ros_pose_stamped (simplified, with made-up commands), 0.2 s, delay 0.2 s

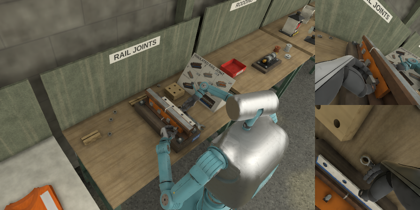R 568 -162 73, -1 100 -5, 0 -5 -100, 30, tips 15 24 125, 24 69 125, 7 69 125. L 437 61 116, -4 -94 -34, -99 0 13, 21, tips 15 -27 124, 23 -63 125, 6 -63 125. Base. Camera -119 795 1329, 48 -48 -74, -64 -77 8
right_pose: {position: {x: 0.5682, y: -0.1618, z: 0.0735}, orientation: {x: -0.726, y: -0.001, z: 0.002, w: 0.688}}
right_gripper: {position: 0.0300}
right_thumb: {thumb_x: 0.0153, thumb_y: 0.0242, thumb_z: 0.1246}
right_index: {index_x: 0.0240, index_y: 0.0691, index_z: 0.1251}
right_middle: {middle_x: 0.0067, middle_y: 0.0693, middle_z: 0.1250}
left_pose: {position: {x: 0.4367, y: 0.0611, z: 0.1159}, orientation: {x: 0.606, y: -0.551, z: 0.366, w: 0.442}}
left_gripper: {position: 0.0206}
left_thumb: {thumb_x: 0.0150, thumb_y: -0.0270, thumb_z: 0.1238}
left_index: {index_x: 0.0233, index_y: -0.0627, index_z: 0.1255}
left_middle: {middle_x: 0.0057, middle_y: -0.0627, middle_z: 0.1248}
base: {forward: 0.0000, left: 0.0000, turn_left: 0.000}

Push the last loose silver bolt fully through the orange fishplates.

right_pose: {position: {x: 0.5683, y: -0.1617, z: 0.0734}, orientation: {x: -0.726, y: -0.001, z: 0.002, w: 0.688}}
right_gripper: {position: 0.0299}
right_thumb: {thumb_x: 0.0155, thumb_y: 0.0250, thumb_z: 0.1241}
right_index: {index_x: 0.0240, index_y: 0.0692, index_z: 0.1251}
right_middle: {middle_x: 0.0067, middle_y: 0.0691, middle_z: 0.1252}
left_pose: {position: {x: 0.4373, y: 0.0581, z: 0.1163}, orientation: {x: 0.582, y: -0.578, z: 0.403, w: 0.406}}
left_gripper: {position: 0.0062}
left_thumb: {thumb_x: 0.0169, thumb_y: -0.0462, thumb_z: 0.1182}
left_index: {index_x: 0.0218, index_y: -0.0517, index_z: 0.1220}
left_middle: {middle_x: 0.0054, middle_y: -0.0538, middle_z: 0.1209}
